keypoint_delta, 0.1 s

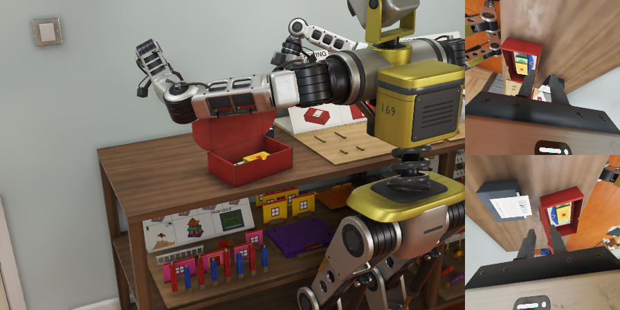R 130 495 1738, -36 91 -22, 54 0 -84, 29. L -170 495 1546, 36 90 23, -54 0 84, 30. Base. Camera 718, -2 38 92, 100 4 0

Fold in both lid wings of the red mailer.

R500501500 L501502500500500500500500500 B500500500
